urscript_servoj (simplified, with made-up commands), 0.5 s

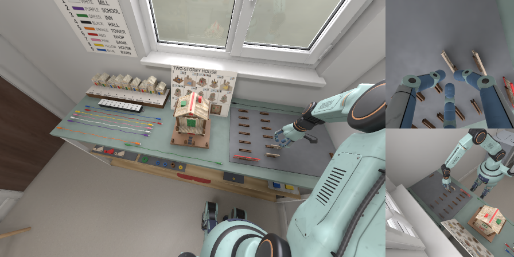R joints 22 38 94 5 40 -147, 475 -200 820, -1 1 -100, -53 85 1, 18, tips 0 -17 147, 14 8 147, -15 8 147. Torso joints 244. Base. Camera 43 224 1478, 53 11 -84, 21 -98 0
servoj([0.3778, 0.6694, 1.6330, 0.0928, 0.7032, -2.5687])
rq_move(223)
set_thumb([0.000, -0.017, 0.147])
set_index([0.014, 0.008, 0.147])
set_middle([-0.015, 0.008, 0.147])
set_torso([0.244])
set_base([0.000, 0.000, 0.0000])

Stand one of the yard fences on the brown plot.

servoj([0.3806, 0.6741, 1.6343, 0.0886, 0.6917, -2.5664])
rq_move(222)
set_index([0.015, 0.009, 0.147])
set_middle([-0.015, 0.009, 0.147])
